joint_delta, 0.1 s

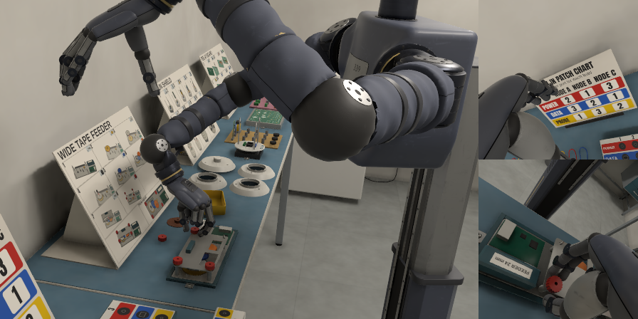R joints 55 36 -83 80 98 -86 -116, 412 -171 50, 0 0 -100, -91 41 0, 25, tips 14 27 124, 24 66 125, 6 67 125, -9 41 64, -22 40 58. L joints 92 51 -58 103 70 -98 44, 562 254 502, 0 0 -100, -100 0 0, 96, tips 15 12 123, 21 -106 124, 4 -106 125, -13 -107 122, -28 -104 102. Torso joints 861. Base. Camera 475 1068 699, -12 -93 -35, -99 10 7

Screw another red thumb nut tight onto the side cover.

R541434436473446402323501t500500500i500501500m500500501r499500501l500500500 L499500500501500501501500 T501
